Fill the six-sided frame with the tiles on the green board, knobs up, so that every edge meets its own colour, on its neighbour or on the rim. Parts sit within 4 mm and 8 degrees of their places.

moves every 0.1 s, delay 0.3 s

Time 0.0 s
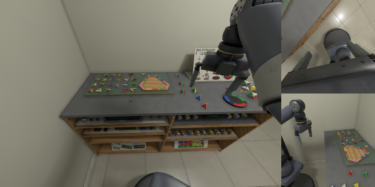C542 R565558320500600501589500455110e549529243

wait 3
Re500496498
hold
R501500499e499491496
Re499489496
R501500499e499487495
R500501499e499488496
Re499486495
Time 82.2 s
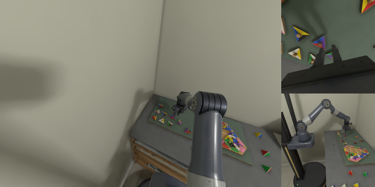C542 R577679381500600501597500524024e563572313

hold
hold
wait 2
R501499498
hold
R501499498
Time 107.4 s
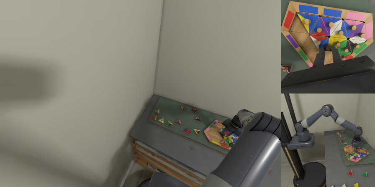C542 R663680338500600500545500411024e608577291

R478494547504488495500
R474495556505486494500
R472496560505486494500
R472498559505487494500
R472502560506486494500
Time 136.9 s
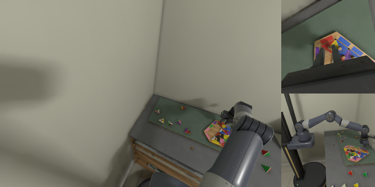C542 R674678361510598514581500442024e611592298

R450494537503500498500
R447495539
R448497538502500499500
R447498539503500498500
R448500538503500498500
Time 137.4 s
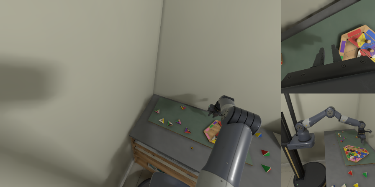C542 R650676379513598518581500442024e597585306

R447503538502500499500
R449505538502500499500
R455506533502500499500
R464505526502500499500
R475505517502500499500
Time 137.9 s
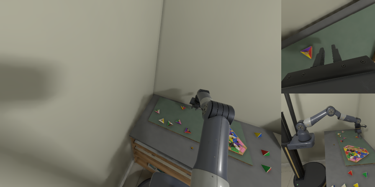C542 R622677401516596522581500442024e582588316

R485504510502500499500
R493502505
hold
R500499499
hold
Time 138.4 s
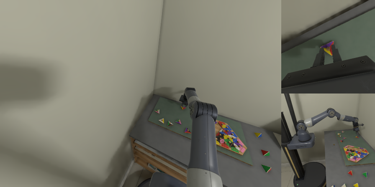C542 R609679410518595524581500441024e575593320

hold
hold
R501499498
hold
R501499498
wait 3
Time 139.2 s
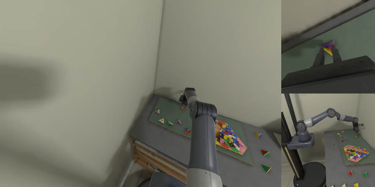C542 R610679410518595524581500442024e575593321

R500504499
R500509498
R500510498
R500508499500500500495
R500506499
R500503499500500500479
hold
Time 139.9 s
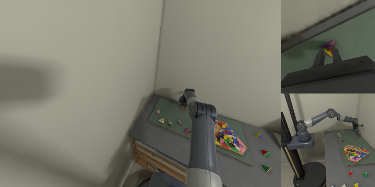C542 R610683410518595524581500442024e575596321

hold
hold
R500498499
R500491499
R501484498501499500500
R505481495501497500500
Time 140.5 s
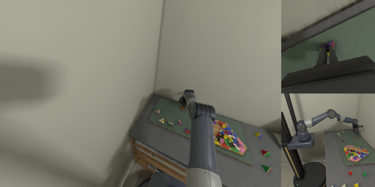C542 R609685410518595524581500442010e575596321

R510482490500493500500
R519483482500489500500
R528487474500485501500
R537489466500481501500
R543492461500478501500
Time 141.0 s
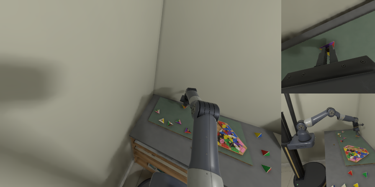C542 R612677408516595526584500446010e576590319

R546494459500477500500
R547497458500477500500
R545499458500477500500
R546501458500476500500
R546503458500476500500
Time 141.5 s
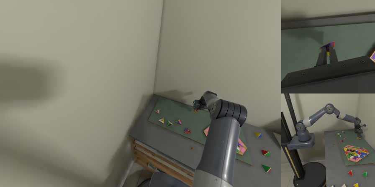C542 R634672388505595530599500483010e593579305

R545505459500477500500
R537506465500480500500
R528507473500484500500
R518509483500489499500
R510510490500494499500
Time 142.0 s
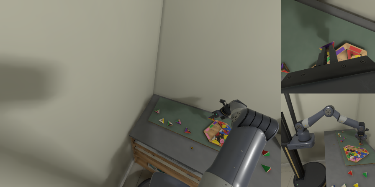C542 R656674368493595530597500522010e606582297

R505506495500497500500
R502502497500499500500
R499499499
hold
R499500500
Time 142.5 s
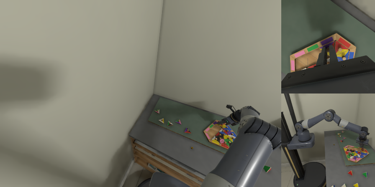C542 R666679359488595528592500540010e614590293

R500505499
R500510499
R500509500
R501507502
hold
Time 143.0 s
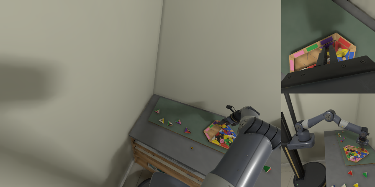C542 R666680359488595527592500540010e614591293

R500502500500499500514
hold
hold
hold
R499497499
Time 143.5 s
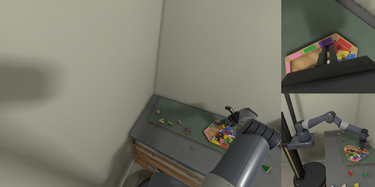C542 R666683360488595527591500541018e614594294

R499490499
R498484499500501500500
R494485500500503500500
R486490501499506500500
R474493502498510499500
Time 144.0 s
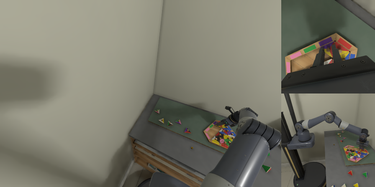C542 R666682360488595527591500541024e614593294

R463495503497514499500
R451495504496518499500
R443495505495520499500
R439495505495520499500
R439495505495521499500
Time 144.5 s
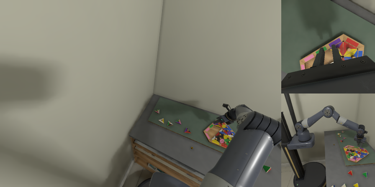C542 R656677361492596527596500527024e607580294

R438495504495521500500
R440496504496521501500
R439497505496521501500
R439498505496521501500
R438501504496522502500
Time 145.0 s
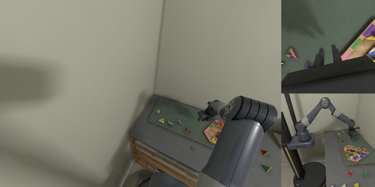C542 R624675364503598519599499488024e587564298

R439502504496522503500
R439503504496521503500
R439504505496521503500
R439505505496522503500
R441505505497521503500
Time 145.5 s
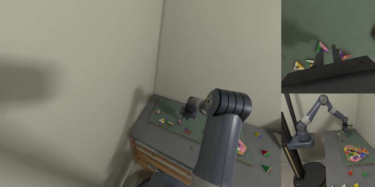C542 R587675368506599509585500447024e565560304

R448505504498519503500
R457506502498517503500
R470506502499513503500
R482505501499509502500
R492502499
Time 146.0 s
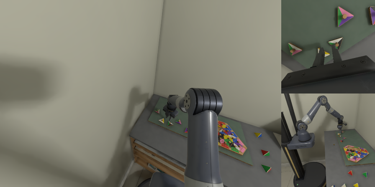C542 R556678371503600501559499419024e551563309

R498500499500501501500
hold
hold
R501505499
R501510499
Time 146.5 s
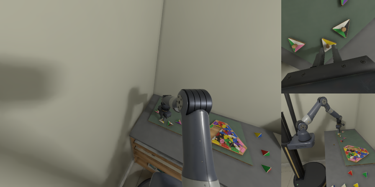C542 R549680372500600500550500413024e549564310

R500510499
R500508499501500500494
R500505499
R501503499500500500477
hold
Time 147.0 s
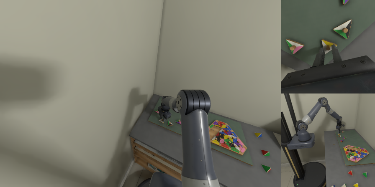C542 R549684372500600500550500413024e549566311

hold
hold
R501498498
R501492498
R501484499
R506480498500498500500
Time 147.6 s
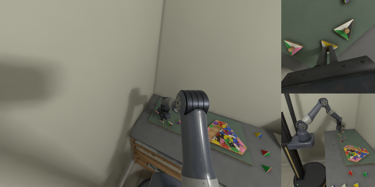C542 R549685372500600500550500413010e549567312

R514481497500495500500
R525484495500491500500
R536487493500488500500
R548490490500485500500
R556492489500483500500
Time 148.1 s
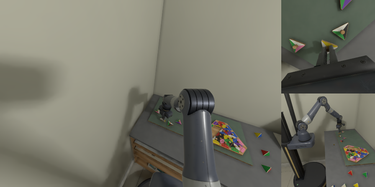C542 R552678371500600500553500415010e550563309

R560493489500482500500
R559495489500482500500
R560496488500481500500
R560497488500481500500
R560497489500482500500
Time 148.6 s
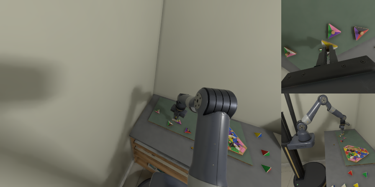C542 R581673366500600500577500436010e567560303

R560499489500482500500
R559501489500482500500
R560503489500481499500
R558504489500481499500
R560504488501481500500
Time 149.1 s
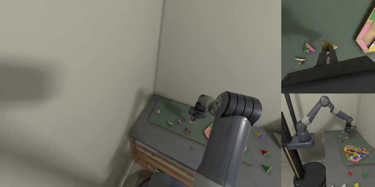C542 R611672361499600500593501463010e580563301

R559504489501482500500
R557504489500482499500
R548506491500485499500
R537507493501488500500
R524509495501491500500
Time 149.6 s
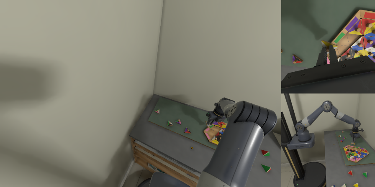C542 R643674355499600500600501497010e597574298

R514509497500494499500
R506505498
R501501499
hold
hold
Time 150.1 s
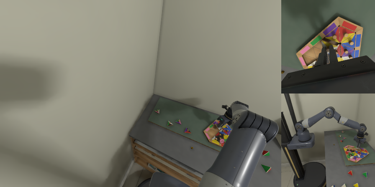C542 R662679352500600500598500519010e607586297

hold
hold
R499500500
hold
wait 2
R500504499
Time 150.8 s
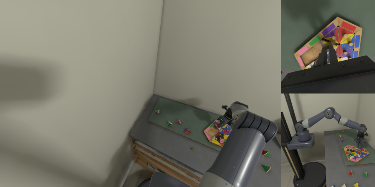C542 R662679352500600500598500519010e607586297

R500510499
R502511499
R503507499
R503503499
R501501499500500500514
hold
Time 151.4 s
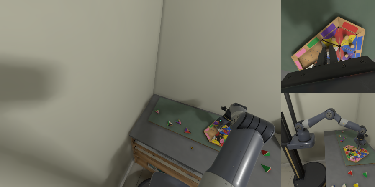C542 R662683352500600500598500519010e608588298

hold
hold
R499498499
R499491499
R498484500
R494485500500501500500
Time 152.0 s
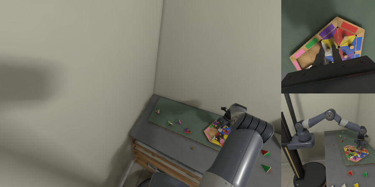C542 R663684352500600500598500519024e609589298

R487490501500502500500
R475493502500502500500
R464494504500503500500
R453495505500504500500
R446495505500505500500
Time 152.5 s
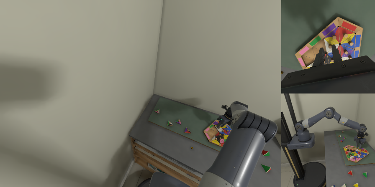C542 R659678352500600500599500517024e605582298

R442494506500505500500
R443495506500505500500
R442496506500505500500
R442497505500505501500
R442499505500505501500
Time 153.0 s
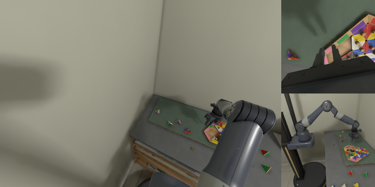C542 R632676356500600500600500509024e590568300

R443500506500505500500
R442501506500505500500
R442503506500505501500
R443504505500505501500
R444505505500505500500
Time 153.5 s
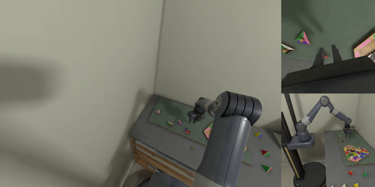C542 R600675360501600500600499499024e573561302

R451505505500505500500
R461505504500504501500
R472506502501503501500
R483505500501502500500
R492502500
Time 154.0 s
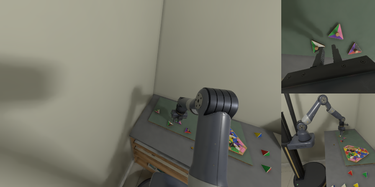C542 R573678363501600500600499490024e561560305

hold
hold
hold
hold
hold
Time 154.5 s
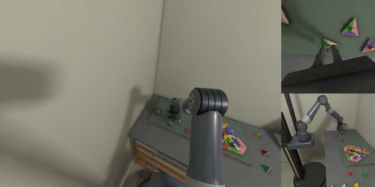C542 R564680364500600500599500487024e557561306

R501499498
hold
hold
R501500499
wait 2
R500504499
R500509498
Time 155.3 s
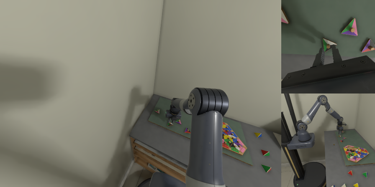C542 R565680364500600500599500487024e557561306

R501510498
R501509499500500500494
R500506499
R500503499500500500476
hold
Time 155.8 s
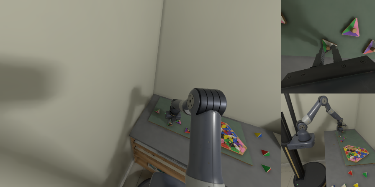C542 R565684364500600500599500487024e557562308

hold
hold
hold
hold
R500498499
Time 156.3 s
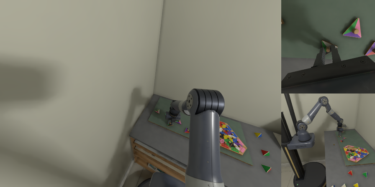C542 R565686364500600500599500487012e557564309

R500492499
R501484499
R507480498500502500500
R514481497500504500500
R526484495500506500500
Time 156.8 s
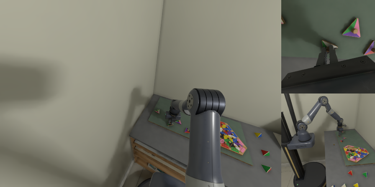C542 R565683364500600500599500487010e557563308

R538486494500508500500
R550489492500511500500
R558492491500512500500
R561494490500513500500
R562495490500513500500
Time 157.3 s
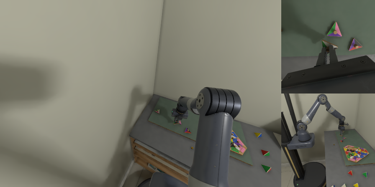C542 R578675362500600500597500477010e562558303

R562497490500512499500
R563500490500513499500
R562502490500513500500
R562503491500513500500
R561504491500513499500
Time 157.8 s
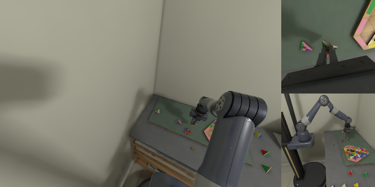C542 R615673356500600500588500452010e582562299

R559505491500512499500
R551506492500510499500
R538507493501509499500
R524509495501506499500
R514509497500504500500
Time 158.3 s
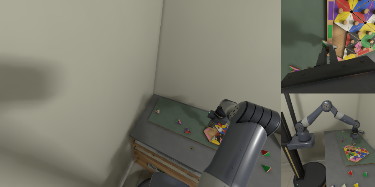C542 R644675352499600499576500434010e596571297

R506506499
hold
hold
hold
hold
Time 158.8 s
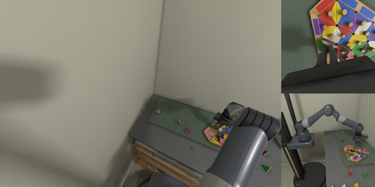C542 R654679351500600500570500428010e604579297

hold
R499500500
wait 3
R499505499
R500510499
R501510500
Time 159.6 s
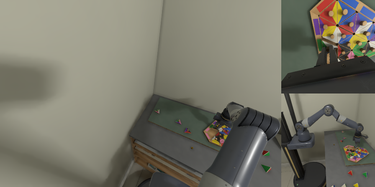C542 R654679351500600500570500428010e604580297

R501507502
R500504502
R500502500500500500514
R500500499
hold
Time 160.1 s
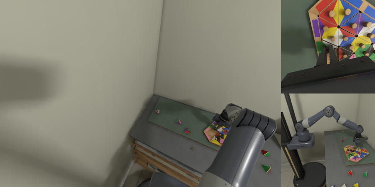C542 R654684352500600500570500428010e605583298

hold
R499498499
R499491499
R499484499
R494485499
R487490498500501500500
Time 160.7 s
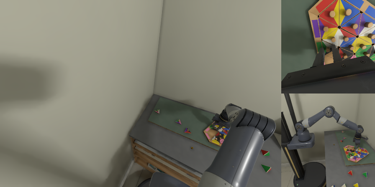C542 R654684351499600500570500428024e605583298

R477493498500503499500
R467494497500503499500
R456494496500504500500
R448495495500505501500
R444497495500505500500
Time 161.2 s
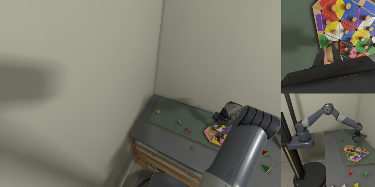C542 R647678351500600500568500426024e598573297

R444498495500504500500
R446501495500504500500
R446504494500505501500
R453505495500504501500
R462505496500503500500
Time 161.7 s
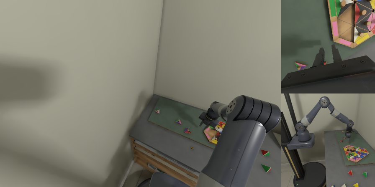C542 R622676349500600500562500422024e587562297

R474505497500503500500
R484505498
R493503498
R498501499
hold
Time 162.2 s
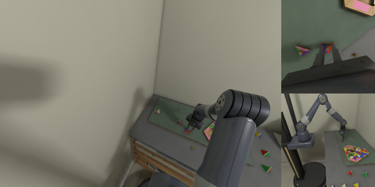C542 R599679348501600500556500417024e576557298

R500499499
hold
hold
hold
R501499498
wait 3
